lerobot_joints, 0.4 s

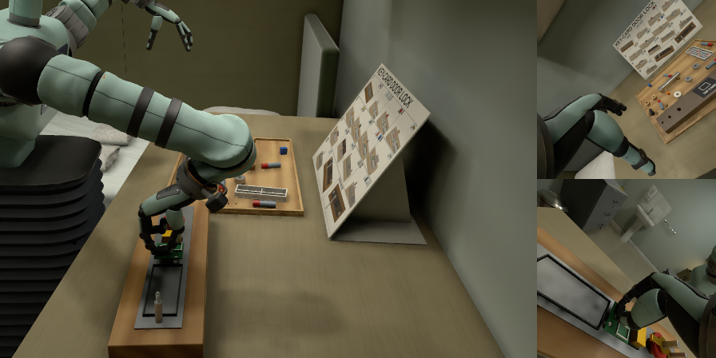R joints 102 90 -112 73 -111 136 -44, 407 -532 893, -1 1 -100, -98 19 2, 2, tips 12 28 104, 15 49 105, 5 37 56. L joints 138 78 -82 139 126 -101 123, 384 131 1084, 0 0 -100, -100 0 0, 81, tips 13 10 103, 18 -89 104, 3 -90 105. Torso joints 168. Base. Camera 474 -1218 1327, 13 90 -41, 99 -12 5
{"right_j1.pos": 102.5, "right_j2.pos": 89.7, "right_j3.pos": -112.2, "right_j4.pos": 72.8, "right_j5.pos": -110.8, "right_j6.pos": 135.6, "right_j7.pos": -43.9, "right_grip.pos": 2, "right_thumb_x.pos": 12.5, "right_thumb_y.pos": 28.4, "right_thumb_z.pos": 104.0, "right_index_x.pos": 15.4, "right_index_y.pos": 49.1, "right_index_z.pos": 105.4, "right_middle_x.pos": 5.3, "right_middle_y.pos": 36.8, "right_middle_z.pos": 55.7, "left_j1.pos": 137.8, "left_j2.pos": 78.0, "left_j3.pos": -81.6, "left_j4.pos": 139.4, "left_j5.pos": 126.2, "left_j6.pos": -101.3, "left_j7.pos": 123.2, "left_grip.pos": 100, "left_thumb_x.pos": 12.7, "left_thumb_y.pos": 10.3, "left_thumb_z.pos": 103.3, "left_index_x.pos": 17.8, "left_index_y.pos": -89.0, "left_index_z.pos": 104.3, "left_middle_x.pos": 3.4, "left_middle_y.pos": -89.5, "left_middle_z.pos": 105.3, "t1.pos": 168.3, "forward.pos": 0.0, "left.pos": 0.0, "turn_left.pos": 0.0}

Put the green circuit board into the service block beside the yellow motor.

{"right_j1.pos": 100.9, "right_j2.pos": 89.4, "right_j3.pos": -111.6, "right_j4.pos": 72.7, "right_j5.pos": -109.7, "right_j6.pos": 134.0, "right_j7.pos": -42.9, "right_grip.pos": 0, "right_thumb_x.pos": 14.7, "right_thumb_y.pos": 43.9, "right_thumb_z.pos": 98.3, "right_index_x.pos": 16.3, "right_index_y.pos": 34.0, "right_index_z.pos": 98.9, "right_middle_x.pos": 5.3, "right_middle_y.pos": 36.8, "right_middle_z.pos": 55.6, "left_j1.pos": 137.8, "left_j2.pos": 77.9, "left_j3.pos": -81.7, "left_j4.pos": 139.4, "left_j5.pos": 126.2, "left_j6.pos": -101.3, "left_j7.pos": 123.2, "left_grip.pos": 100, "left_thumb_x.pos": 12.7, "left_thumb_y.pos": 10.3, "left_thumb_z.pos": 103.3, "left_index_x.pos": 17.8, "left_index_y.pos": -89.0, "left_index_z.pos": 104.3, "left_middle_x.pos": 3.4, "left_middle_y.pos": -89.5, "left_middle_z.pos": 105.3, "t1.pos": 168.3, "forward.pos": 0.0, "left.pos": 0.1, "turn_left.pos": 0.0}
